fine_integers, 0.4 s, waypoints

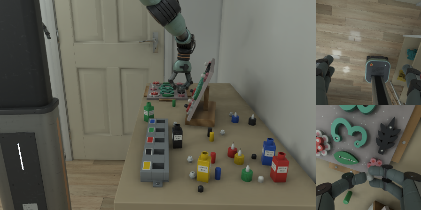R 349 -554 47, -2 10 -100, 26 -96 -10, 2, tips 0 -11 128, 12 8 130, -12 8 131. L 579 187 286, 0 0 -100, 0 -100 0, 126, tips 0 75 145, 12 -74 147, -12 -74 147. Base. Camera -923 -377 420, 94 -5 -33, -6 -100 0
34914,-55367,4707,-30165,-3945,73,214,0,-1102,12844,1151,819,13034,-1151,826,13081,57921,18697,28643,-31393,-5,31,12610,0,7514,14545,1152,-7408,14653,-1151,-7408,14653,0,0,0

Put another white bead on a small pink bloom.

35507,-56201,3426,-30240,-3963,65,99,0,-806,12722,1151,508,12864,-1152,572,12951,57822,18718,28682,-31408,-4,17,12610,0,7515,14544,1151,-7410,14652,-1151,-7410,14652,-27,17,3
